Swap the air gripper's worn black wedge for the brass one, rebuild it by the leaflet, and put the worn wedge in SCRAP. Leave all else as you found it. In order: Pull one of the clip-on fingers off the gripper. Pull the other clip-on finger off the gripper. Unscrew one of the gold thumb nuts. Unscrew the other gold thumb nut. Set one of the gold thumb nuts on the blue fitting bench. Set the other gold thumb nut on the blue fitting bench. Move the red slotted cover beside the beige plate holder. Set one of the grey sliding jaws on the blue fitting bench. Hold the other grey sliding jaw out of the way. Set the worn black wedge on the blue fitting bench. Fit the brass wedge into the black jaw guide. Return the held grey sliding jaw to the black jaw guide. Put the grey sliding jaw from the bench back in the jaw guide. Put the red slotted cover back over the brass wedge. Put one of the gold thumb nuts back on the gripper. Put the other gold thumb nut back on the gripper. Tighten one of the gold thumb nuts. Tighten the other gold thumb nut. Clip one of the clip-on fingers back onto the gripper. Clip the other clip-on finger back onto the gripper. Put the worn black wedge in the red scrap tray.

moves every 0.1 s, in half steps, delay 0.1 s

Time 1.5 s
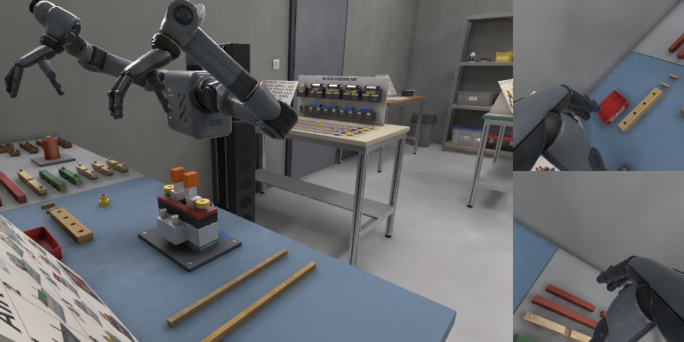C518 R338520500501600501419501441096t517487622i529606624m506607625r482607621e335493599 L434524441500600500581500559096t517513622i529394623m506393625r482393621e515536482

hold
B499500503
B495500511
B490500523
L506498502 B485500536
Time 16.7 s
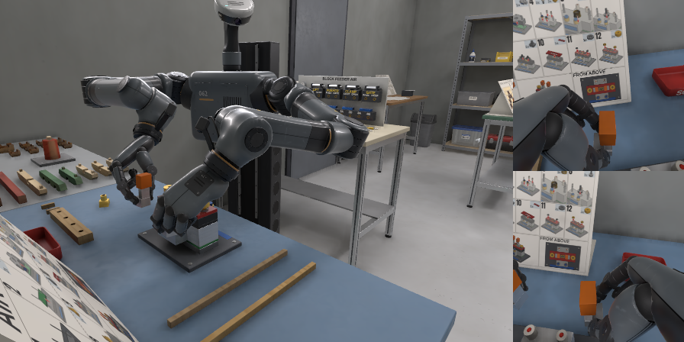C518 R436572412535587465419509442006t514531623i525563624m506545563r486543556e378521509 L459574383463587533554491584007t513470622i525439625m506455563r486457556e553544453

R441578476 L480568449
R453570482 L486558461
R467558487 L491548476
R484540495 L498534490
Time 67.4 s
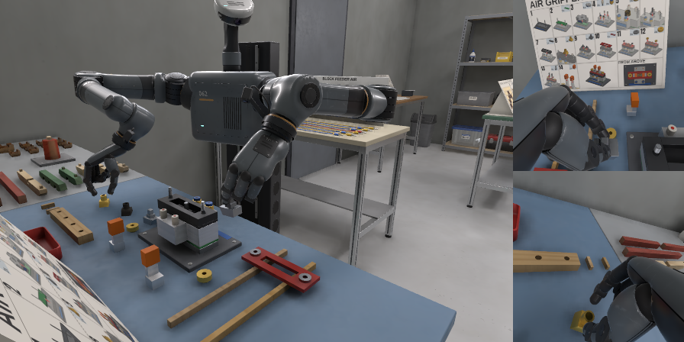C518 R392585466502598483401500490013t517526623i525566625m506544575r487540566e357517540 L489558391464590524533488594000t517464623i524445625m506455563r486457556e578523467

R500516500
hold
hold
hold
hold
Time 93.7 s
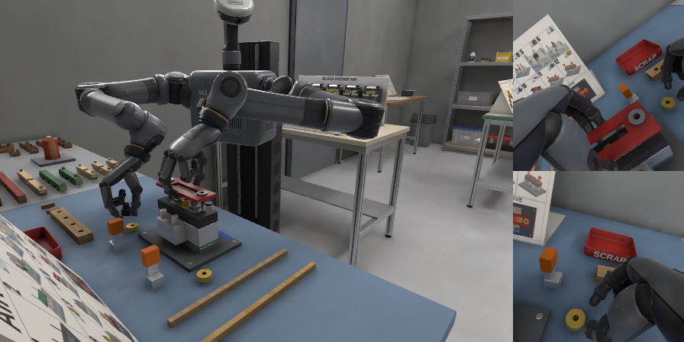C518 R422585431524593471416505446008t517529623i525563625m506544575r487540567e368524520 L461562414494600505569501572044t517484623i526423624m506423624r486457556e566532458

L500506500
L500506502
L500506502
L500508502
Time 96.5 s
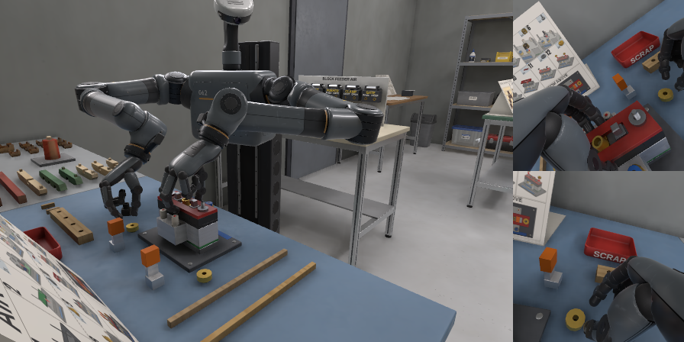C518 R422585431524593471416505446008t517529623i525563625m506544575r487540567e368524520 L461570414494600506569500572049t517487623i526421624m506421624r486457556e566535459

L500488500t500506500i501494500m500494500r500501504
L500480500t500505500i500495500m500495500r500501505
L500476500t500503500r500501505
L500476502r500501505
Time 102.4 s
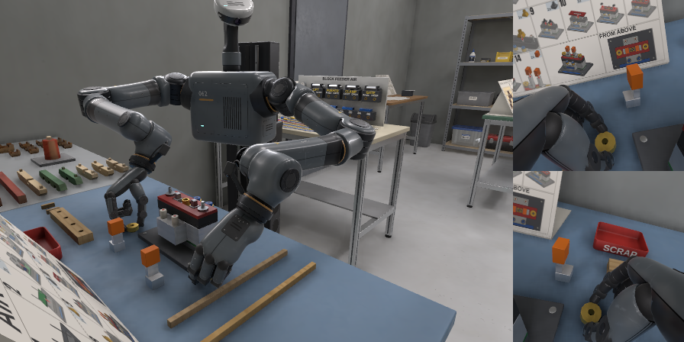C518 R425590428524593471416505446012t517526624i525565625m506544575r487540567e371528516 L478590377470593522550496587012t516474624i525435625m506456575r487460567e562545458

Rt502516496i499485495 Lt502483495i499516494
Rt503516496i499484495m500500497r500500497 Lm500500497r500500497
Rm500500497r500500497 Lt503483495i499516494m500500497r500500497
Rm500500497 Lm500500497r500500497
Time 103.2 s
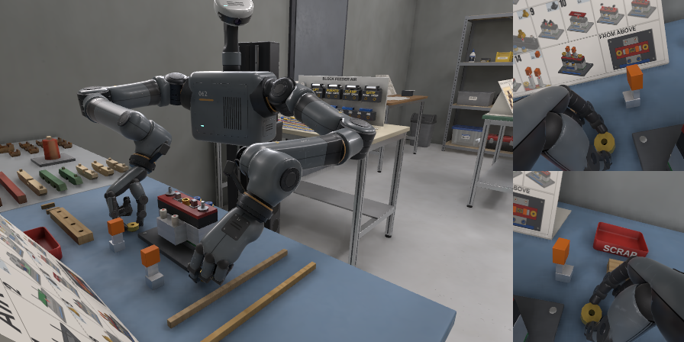C518 R426588428524593471416505446010t516528623i525564625m506544568r487540560e371526516 L478587378470593522550495587009t515472623i525437624m506456568r487460559e563543458

R534418501m500500497r500501498 L495418536500498500500
R542408498500502500500 L496408542
R544410498500504500500 L494410542500498500500m500499498r500499499e524452507
R540428498m500501498r500501499 L494426538500498500500e520458507
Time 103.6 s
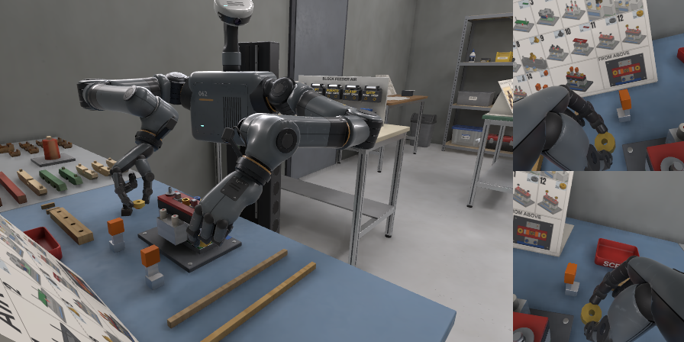C518 R433570428523593471415505447010t516528623i525564625m506544565r487541558e375518512 L477570385469593521548496587009t515472623i525437625m506456565r487459558e568534460

R532446499500502500500 L495446534502498500500
R526464497500502500500 L495466528502498500500
R526478497 L495478524500498500500
R540486496500504500500 L494484538500498500500
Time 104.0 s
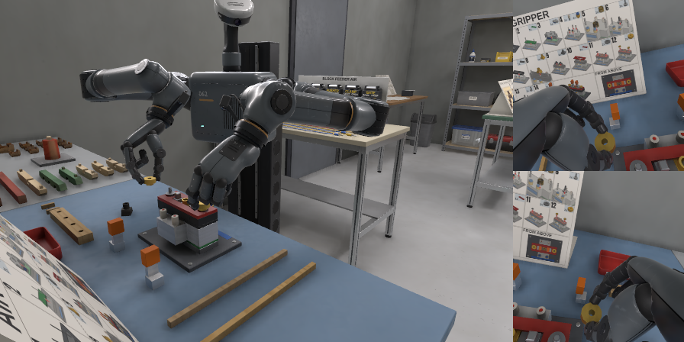C518 R440560427523593470414505449010t516528623i525564625m506545563r487542557e380514508 L476559392469593521547496588010t515472623i525437625m506455564r487458557e571530461

R554490496 L492490554500496500500
R546502498500502500500 L496502546
R528514501500502500500 L497512526
R510512500t504516496r500501500 L496512510502500500500
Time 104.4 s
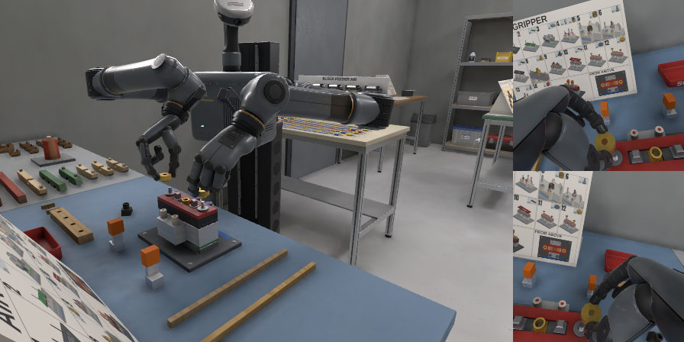C518 R449559427522593470413505451010t516528623i525564625m506545563r487542557e387514503 L475558401468593520545496589010t515472623i525437625m506455564r487458557e575527465

hold
R498500500
hold
hold
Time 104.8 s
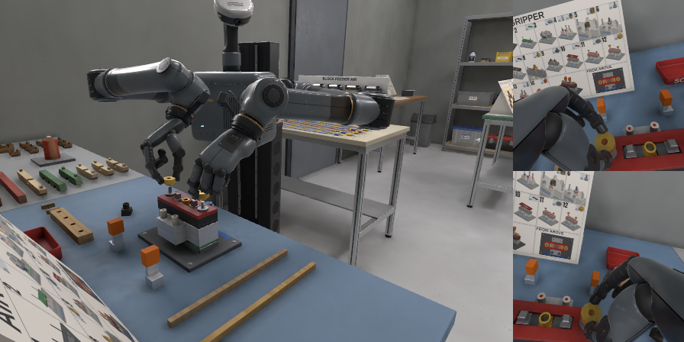C518 R450560426522593470413505451010t516528623i525564625m506545563r486543557e387514503 L474560402468593521545495589010t515472623i525437625m506455564r487458557e575527465

hold
R500502500 L498502500
R500504500500502498500 L498506502502500498500
R502506500502502496500 L500508502502498496500
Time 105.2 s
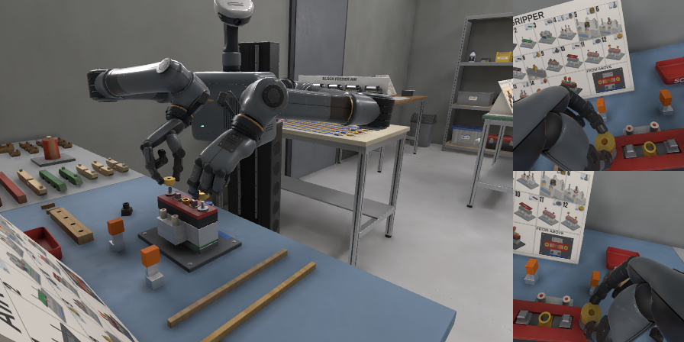C518 R450561426522593470413505452010t516528623i525564625m506545563r486543557e387514503 L474560402469593521545495589010t515472623i525437625m506455564r487458557e575528465

R500508500 L500508500
R500508500 L498508500
R500508500 L500510500t506483495r500499499
R500508500 L500510500
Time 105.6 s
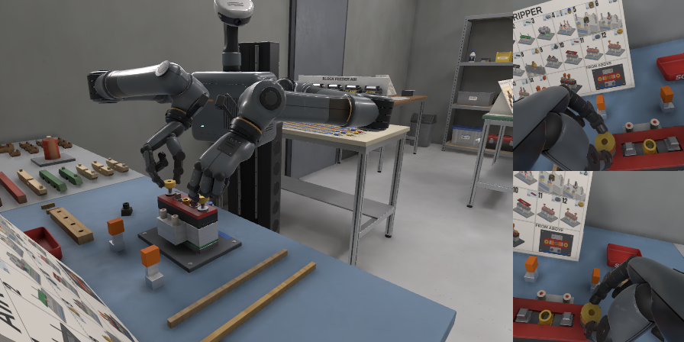C518 R450563426523593471413507452010t516528623i525564625m506545563r486543557e387515503 L474562402470593521544494590010t516472623i525437625m506455564r487458557e575529464

R500508500 L500508500
R500508500 L500506500
R500506500 L500506502
R500504500 L500504500
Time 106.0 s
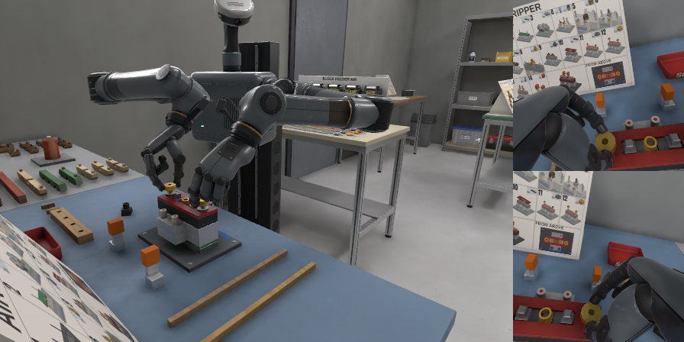C518 R450564426523593471413507452010t516528623i525564625m506545563r486543557e387516503 L474564402470593521544494590010t517473623i525437625m506455564r486457556e575529465

L500504500
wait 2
Rt502508498i499492498 Lt501491498i499508498
Rt500499500i500499500 Lt500499500i500501500
Ri500501500 Lt500501500i500499500
Rt500498500i500501500 Lt500502500i500498500
Rt500498500i500502500 Li500498500
Rt500497500i500502500 Lt500502500i500498500
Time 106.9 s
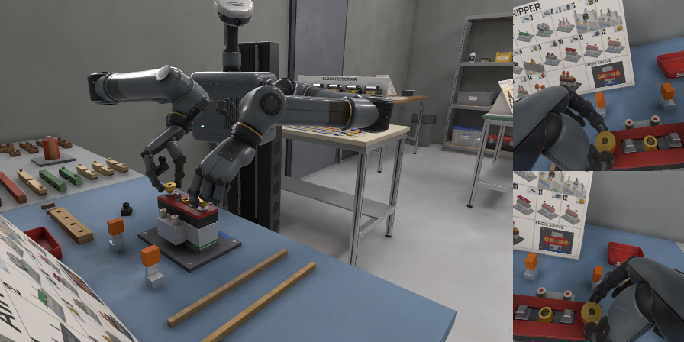C518 R450565426523593471413507452014t516525623i525566625m506545563r486543557e387516503 L474564402470593521544494590014t517475624i525434625m506455564r486457556e575529465

Rt500497500i500504500 Lt501504500i501497500
Rm500499502r500499502 Lt500503500
Rm500500506r500499505 Lt500501500i500498500m500501505r500502504
Rm500500506r500499505 Li500498500m500502507r500501505
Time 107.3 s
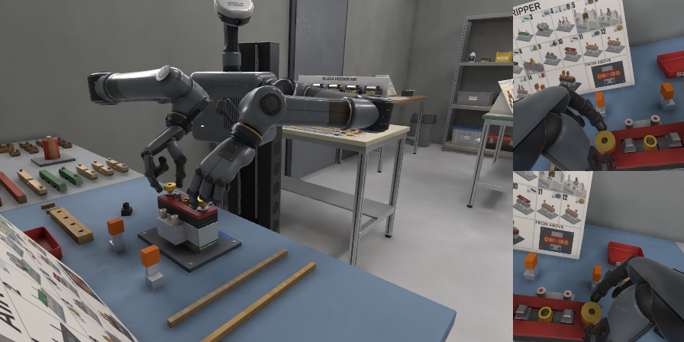C518 R450565426523593471413507452018t516523623i526570625m506544565r487542559e387516503 L474564402470593521544494590018t517478624i525431625m506455564r486457557e575529465

R500500500498494502500m500500506r500499505 L500498500500506502500m500502508r500501505
R500500500496484502500m500500506r500499505 L500496502498516504500m500500506r500501506
R508500494496482502500r500499504 L506496496498518502500m500499504r500501505
R521500481m500500504r500499503 L519498483m500499503r500501504
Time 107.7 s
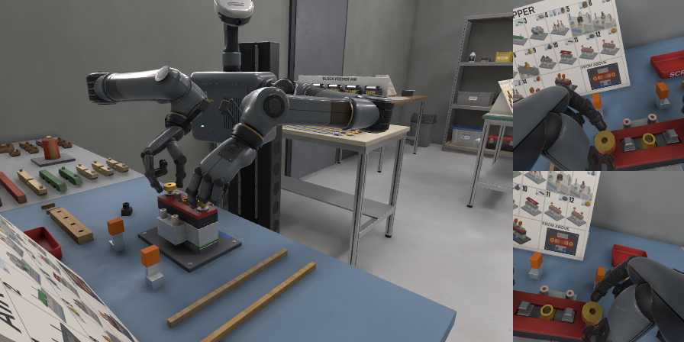C518 R451565425525592471417505444018t516522623i526570625m506544573r487541565e386516503 L474564402471593523552495586018t517478624i526430625m506457573r487459564e575529465

R531500487e527508483 L529500487
R534500511 L534502509r500500501
R515498527500500500500 L517500525
R483496527 L483498529
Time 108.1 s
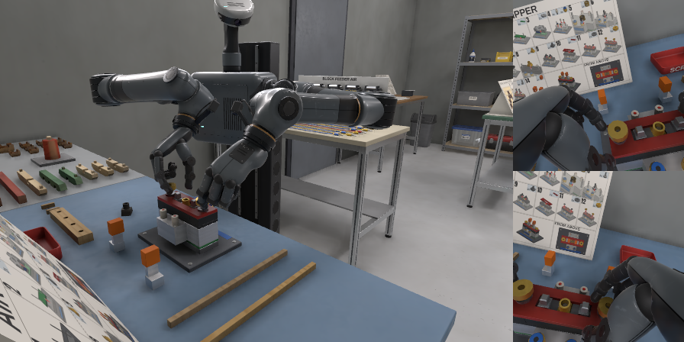C518 R457565426525592471418504443019t516522623i526572626m506544575r487540566e389517501 L480564402471593523552495585018t517477624i526430625m506456575r487460566e579526468

R465500527 L465498527
R464502543i500494499 L462500544500502500500
R459498532i499491498 L455498532i500506499
R449496486i499489498 L447496484i499511499
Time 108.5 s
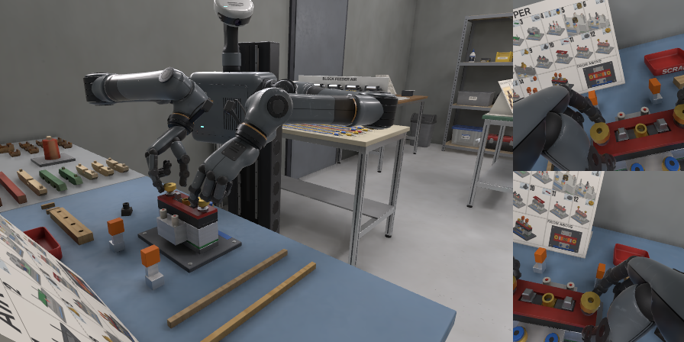C518 R449565431525592471418504443019t516522623i526572625m506544575r487540566e382517506 L473564408471593523552495585020t517478624i526426625m506456575r487459566e577528466

R464498451i500496499 L464498451
R504506454i500501500 L504506456i500501500
R531502467i500503501 L533504469i500499500
R537498463t506502501 L539500462t496496499i500498500
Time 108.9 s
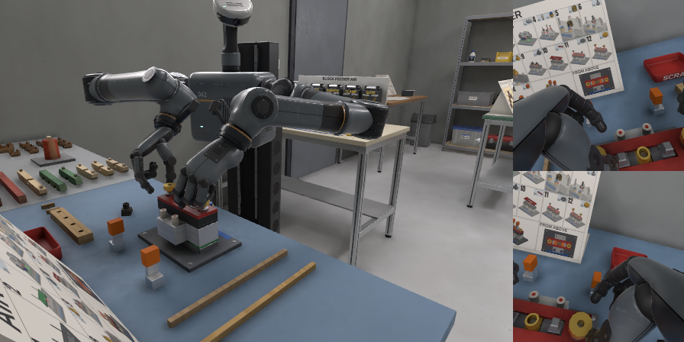C518 R447564424525593472418505443021t509519623i526569624m506544575r487540566e384517505 L470564401471593524553495585023t521483624i526431625m506456575r487459566e571532462

R543502472t509504501 L543502472t495493499
R551506514t510508500 L557504512t495488498e548456544
R534504547t504505500e504502498 L536504547t499493499e546450544
R494494548t500501500e480508511 L490492548t500499500
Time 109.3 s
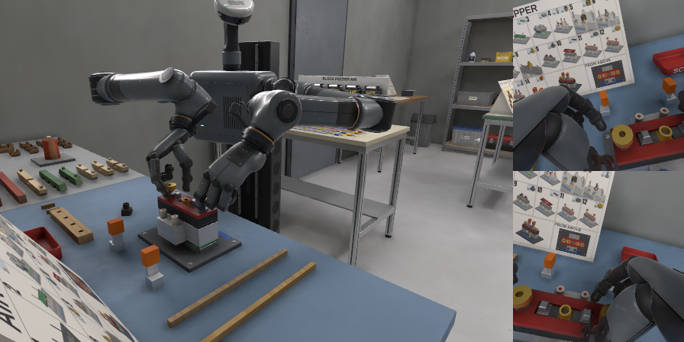C518 R457565425525593472418505443018t519523624i526570625m506544575r487540566e389516501 L481565401471593523552495585016t515476623i526430625m506456575r487459566e579525468

R467498537t498500500 L465496537t501501500
R462502542i499492499 L458498540t501502501
R459498530t498499500i499490499 L453498530i499507499
R449494484i499489498 L447496486i499511499
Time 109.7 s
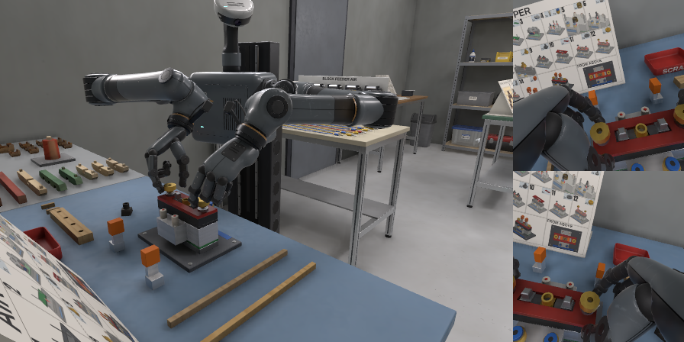C518 R449565431525592471418504444018t517523624i526572625m506544575r487540566e382517506 L472564407471593523552495585020t516477624i526427625m506456575r487459566e577528466

R466496451i500496499 L466496451i500505500
R506506454i500501500 L506506456i500501500
R533502465 L533504467i500499500
R536498461t505501500 L538500460t497496499i500498500
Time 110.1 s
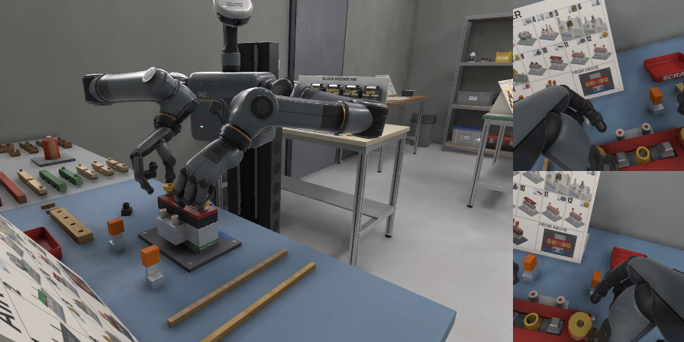C518 R447565424525593472418505444021t509519623i526569625m506544575r487540566e384517505 L470564401471593524553495585024t520484625i526431625m506456575r487459566e571532462

R543502472t509504500 L545502472t495492498
R551506514t510509500 L557504514t496487498
R536504549t504505500 L536502547500500500500
R494494548t500501500 L490494548t501499500
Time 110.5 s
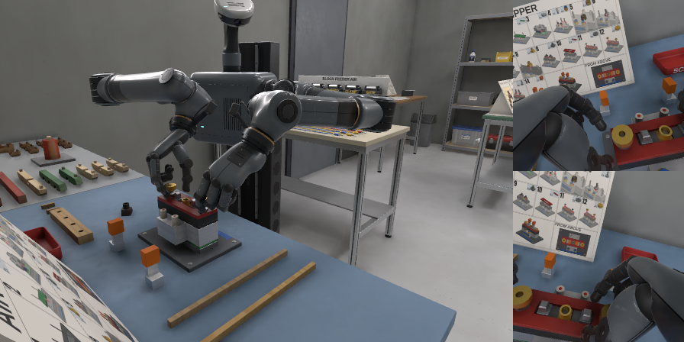C518 R457566425525593472418505443017t519523624i526570625m506544575r487540566e390516501 L481565401470593523552495585016t515475623i526430625m506456575r487459566e579526468

R467496535t498499500e465504521 L465494537t501502500
R464502541e461506526 L460500540e496498498
R459500530i499490499 L455500528i499508499
R449494484i499489498 L447496484i499511499
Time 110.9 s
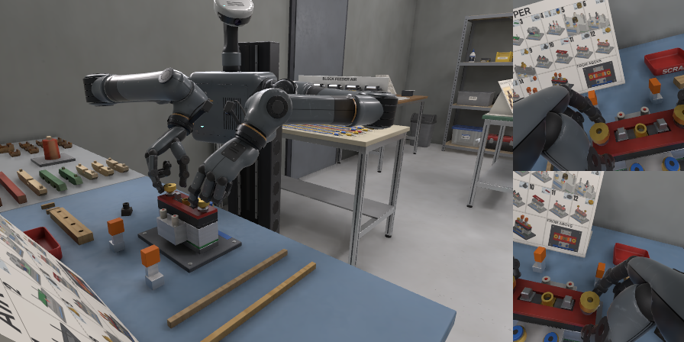C518 R449565431525592471418505443019t517523624i526572625m506544575r487540566e382517506 L473564407471593523552496585019t516477623i526427625m506456575r487459566e577527466

R466500451i500496499 L466500453t500500501
R506504454i500501500 L506506456i500501500
R533502467 L533506467i500498500
R536498461 L538500460
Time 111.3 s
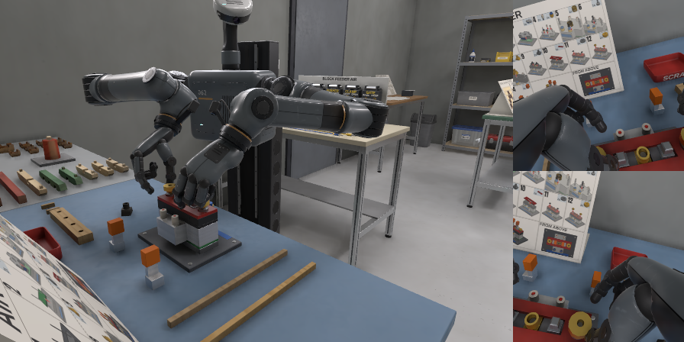C518 R447565424525593472418505444021t510519623i526569625m506544575r487540566e384517505 L470564401471593523553495585023t520484625i526431625m506456575r487459566e571531462

R541502470t508504500 L545502472t495492498
R551506514t508508500 L557504512t496488498
R534504549t503505500 L536502547
R494494548t500501500 L490492548t501499500
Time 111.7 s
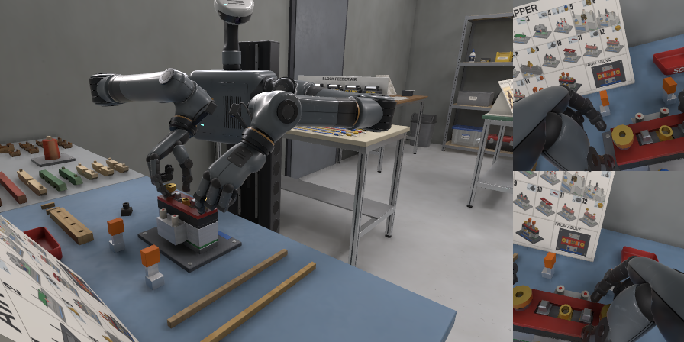C518 R457566425525593472418505443017t519523624i526570625m506544575r487540566e389516501 L481565401470593523552495585016t515476623i526430625m506456575r487459566e579526468

R465496535t498499500 L463494537t501502500
R464502541 L460500542
R461498530i499490499e469506521 L457500528i499508500
R451494484i499490499 L449496482i499511499e456538458
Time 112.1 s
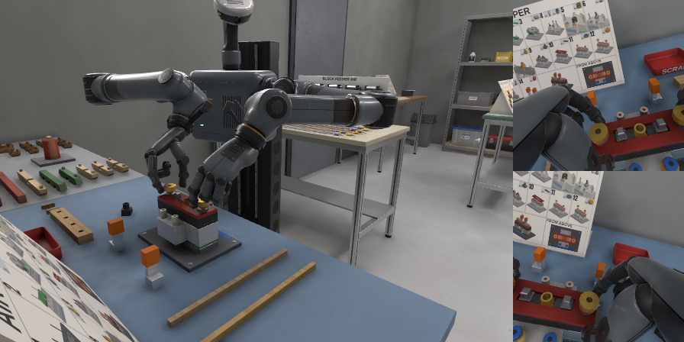C518 R449565431525592471418504444019t517522624i526572625m506544575r487540566e382517506 L472565407471593523552496585020t516478623i526427625m506456575r487459566e577529466

R466498451i500497500 L466498451i499505500
R504504452i500501500 L504504456t500500501i500501500
R533504467 L533506469i500498500
R537498463 L540500460t497496500
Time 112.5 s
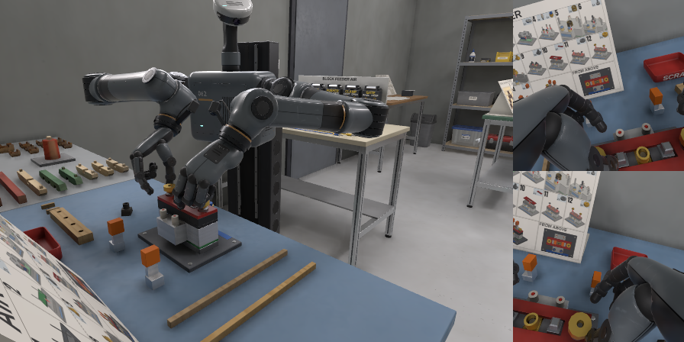C518 R446565424525593472418505444021t509519623i526569625m506544575r487540566e384517505 L470564401471593523553495585024t520484624i526431625m506456575r487459566e571531462

R543502472t509504500 L545504472t496492499
R553506514t510509500 L557504514t496487498
R536504547t504505500 L536502547
R494494548t500501500e480504511 L490494546t500499500
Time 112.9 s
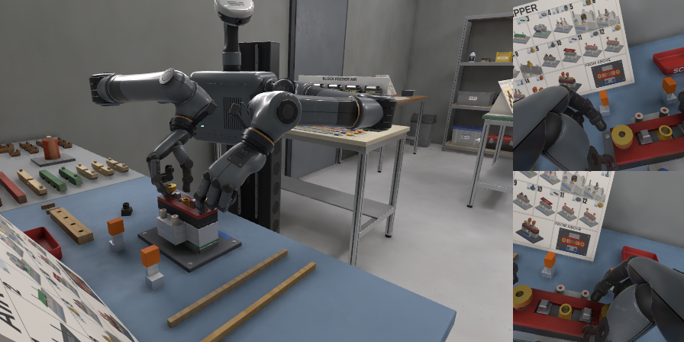C518 R457566425525593472418505443017t519523624i526570625m506544575r487540566e390516501 L481565401470593523552496585016t516475623i526430625m506456575r487459566e579526468

R465496537t498499500 L463496537t501502500
R462502542t498499500 L460500542
R476500545i499490499 L472500547i499508499
R493496532i499490498 L491496532i499510499
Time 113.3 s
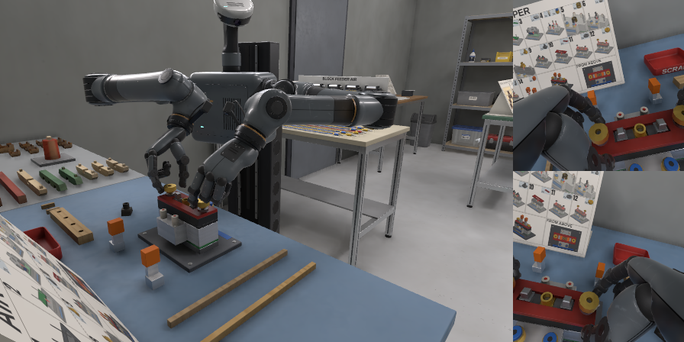C518 R450566432525592471418505444019t517522624i526572625m506544575r487540566e382517506 L473565409471593523552495585019t516477623i526427625m506456575r487459566e578527468

R504496508i500496499 L504498508
R506502494i500501500 L506504496
R504504494 L504504496
hold
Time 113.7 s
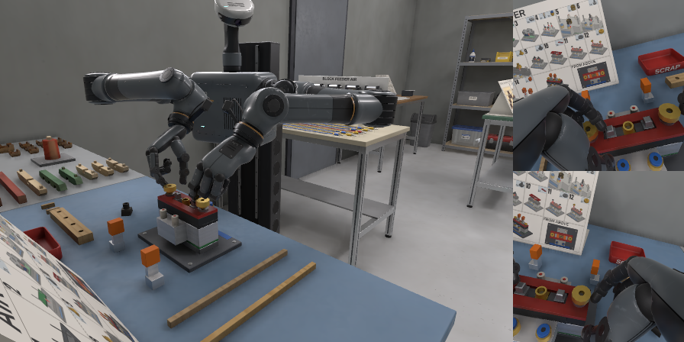C518 R451566433525593471417505444018t517522624i526569624m506544575r487540566e382517506 L474565410470593523553496585018t516477623i526430625m506456575r487459566e578526468

hold
hold
R500500498
hold
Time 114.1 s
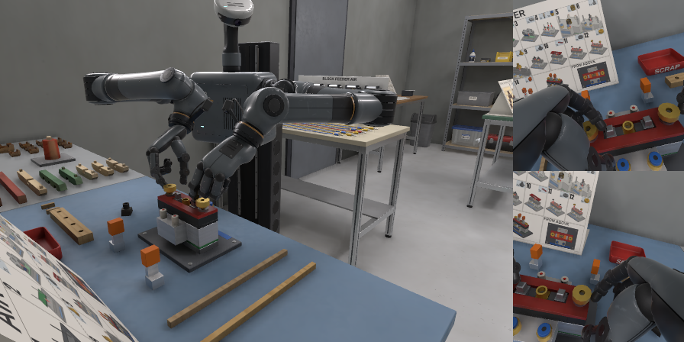C518 R451565433525592471417504444018t517522624i526570625m506544575r487540566e382517506 L474564410470593523553496585018t516477623i526429625m506456575r487459566e579526468

hold
hold
R473498467 L475502465i499504499
R452498440 L453502438
R476502445502498500500 L476502447i500501500
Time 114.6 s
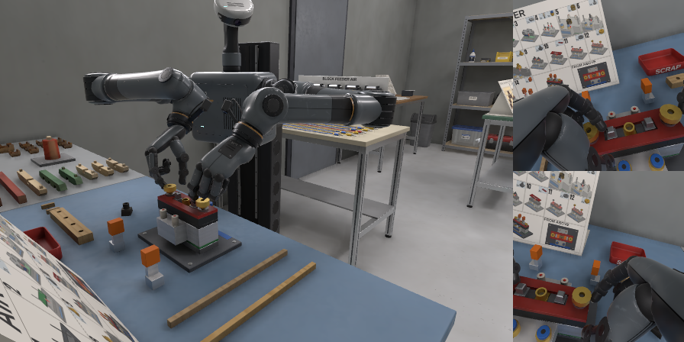C518 R447565429524593471417504444018t517522624i526570625m506544575r487540566e382517506 L471564406470593523552496585017t516477623i525432624m506456575r487459566e572532462

R517502467 L517502469i500498501
R533498467t504505500 L535498467i500497501e506486504
R534502461t507507500 L536500459t497494500e502492502
R542504492t508509499e531504483 L546502490t497490499e527478525
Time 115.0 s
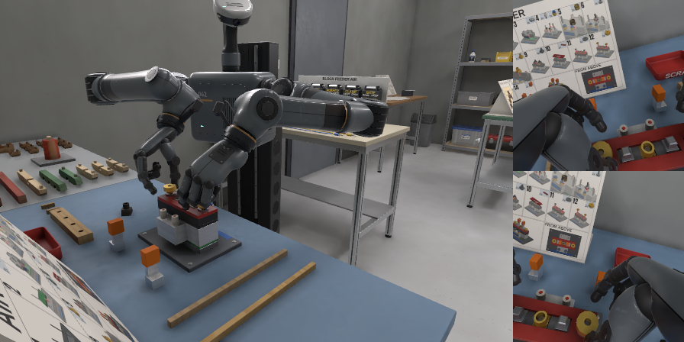C518 R450565422525593472418505442025t513515624i526570625m506544575r487540566e388516502 L473564399471593523552495585026t518486624i526431625m506456575r487459566e572531462

R546506538t505510499e518506489 L548504538t499488499e552454550
R518498553t500501500 L516496553t500497500e533466533
R482492541 L480492539t501501500
R465502535 L463500533
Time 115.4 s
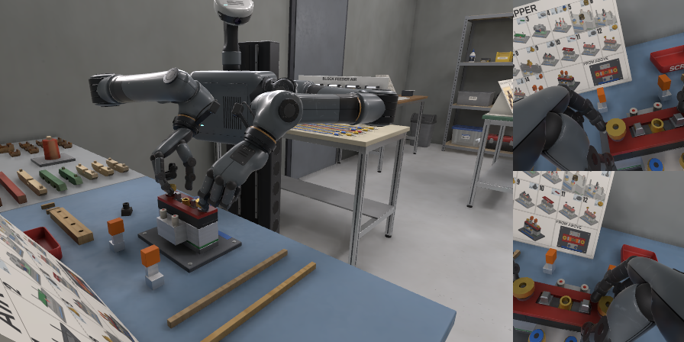C518 R456565427525593471418504442019t519525623i526576626m506544575r487540566e387517502 L480565403470593522551496586018t516475623i526426626m506456575r487459566e578526468

R466502539502502500500t498498500i499491499 L458500542i500506499
R456496508t499499500i499490499 L452498510i499510498
R453494464i499493499 L452496462i499509498
R484502449i500499500 L484502449i500502500
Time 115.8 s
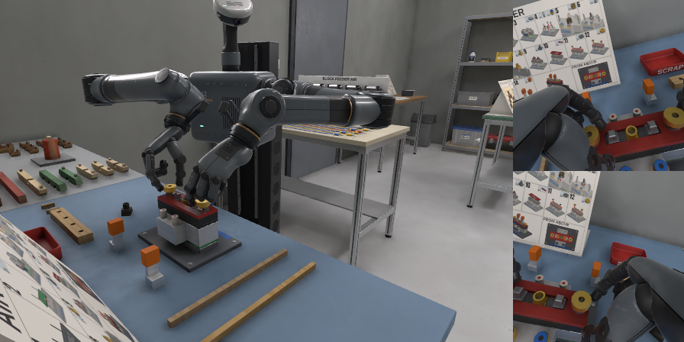C518 R446564430524593471418504444017t517523623i526569625m506544575r487540566e381517507 L470564406471593522552496585017t517477623i526431624m506456575r487459566e572532462

R520506461i500502500 L521506463i500499500
R537498467 L539500466i500498501
R540500460t508501501 L540500460t495495499
R550504488498500500500t511506500 L552504488t495490499
